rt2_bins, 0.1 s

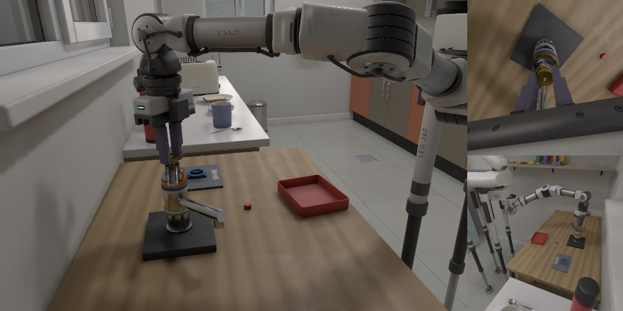R 845 -179 179, -1 0 -100, -88 -48 0, 22. Base. Camera 1010 450 413, -40 -85 -35, -89 44 -5

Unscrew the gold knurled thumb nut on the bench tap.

0 128 128 128 128 128 128 176 128 128 128
